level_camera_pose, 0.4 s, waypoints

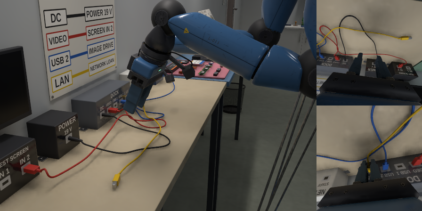R -83 349 1096, -40 91 13, -32 -1 -95, 13. L -58 255 753, -36 92 15, -38 0 -92, 40. Base. Camera 389, 0 33 95, 100 0 0
R479587524460591513468499405013 L486564438464592515462500408040 B500500500

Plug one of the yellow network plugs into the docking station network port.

R478588525460591513468499405000 L485564438464592515462500408040
